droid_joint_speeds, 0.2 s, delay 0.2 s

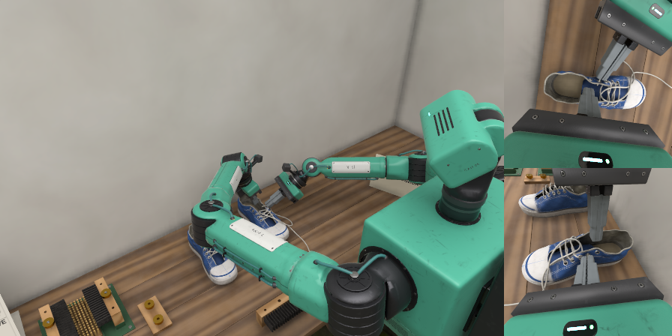R joints 58 31 -72 77 -80 40 -63, 708 -40 76, 25 77 -59, 97 -14 22, 1. L joints 82 13 -98 57 -75 64 -51, 735 7 98, -1 -35 -94, -100 1 0, 0. Torso joints 639. Base. Camera -200 650 1073, 67 -46 -59, -58 -81 -3

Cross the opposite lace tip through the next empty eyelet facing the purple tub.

[0.00, 0.00, 0.00, 0.00, 0.00, 0.00, 0.01, 1.00, 0.03, -0.32, -0.27, -0.27, -0.21, 0.22, 0.23, 1.00, 0.000, 0.000, 0.000, 0.00]
